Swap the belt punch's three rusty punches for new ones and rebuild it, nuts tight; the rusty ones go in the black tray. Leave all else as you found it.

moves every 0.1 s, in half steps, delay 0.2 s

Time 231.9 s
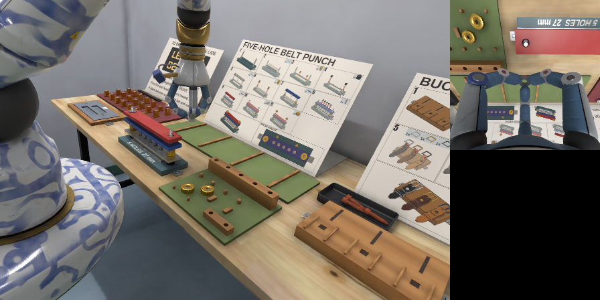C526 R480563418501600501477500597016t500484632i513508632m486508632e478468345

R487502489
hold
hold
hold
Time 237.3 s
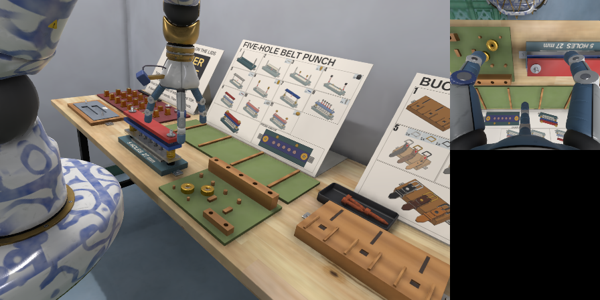C526 R476562407500600500477500597142t500421647i569539647m431540647e472463335

Rt500513500i493496500m507496500
Rt500514500i489494500m510494500
Rt500510500i490495500m510495500
Rt500506500i490495500m510495500
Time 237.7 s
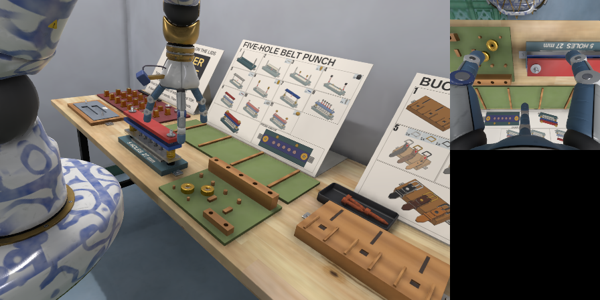C526 R476562407500600500477500597139t500424647i568539647m432539647e472463335

Rt500504500i490494500m510495500
Rt500504500i490494500m509494500
Rt500505500i490494500m509494500
Rt500507500i490494500m510494500
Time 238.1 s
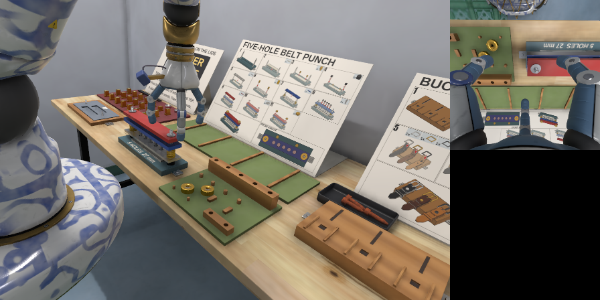C526 R476562407500600500477500597112t500435647i555532647m445532647e472463335

Rt500508500i490494500m510495500
Rt500508500i490494500m510495500
Rt500508500i490494500m510494500
Rt500508500i490494500m510494500
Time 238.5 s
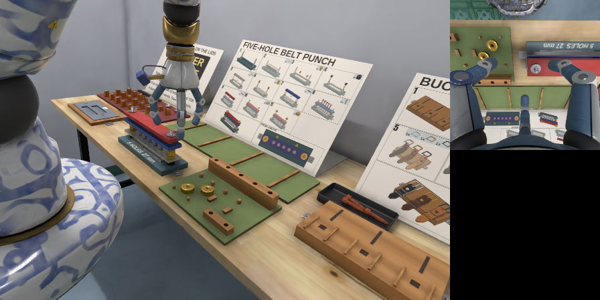C526 R476562407500600500477500597089t500443647i543525647m456525647e472463335

Rt500508500i489494500m511494500
Rt500511500i490494500m511494500
Rt500512500i495497500m505497500
Rt500513500i496498500m505497500
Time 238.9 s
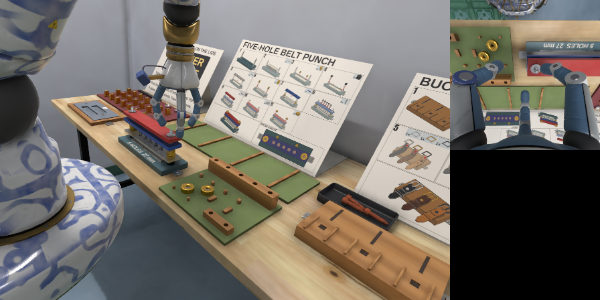C526 R476562407500600500477500597064t500453647i531518647m468519647e472463335

Rt500512500
Rt500503499i494497498m507496498
Rt500502500i499500500m501499500
R503500499t500502500
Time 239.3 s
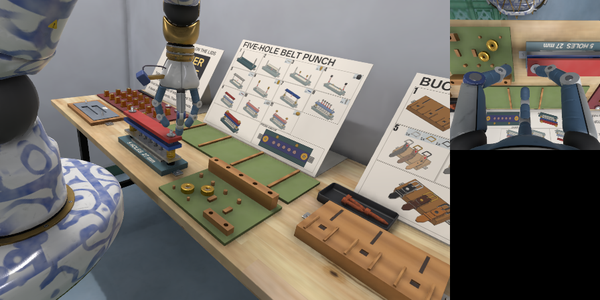C526 R476562407500600500477500597044t500468647i525514647m475515647e472463335

R509496493
R517492483500496500500
R531492467500466500500t500501500i501500500
R545498452500432500500e535532438
